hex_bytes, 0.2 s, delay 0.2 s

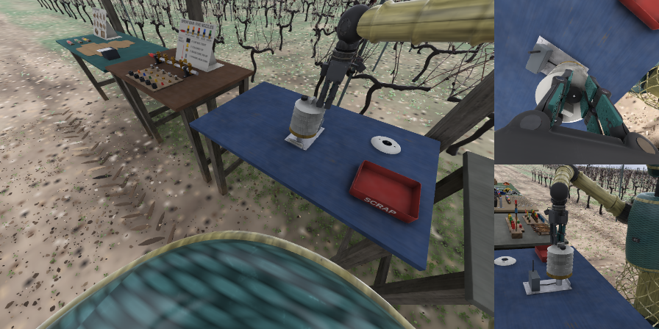R 305 331 608, 0 100 0, -40 0 -92, 25. Base. Camera 556, 0 76 65, 100 0 0

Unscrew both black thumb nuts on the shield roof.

800800800800800800AD6800800800
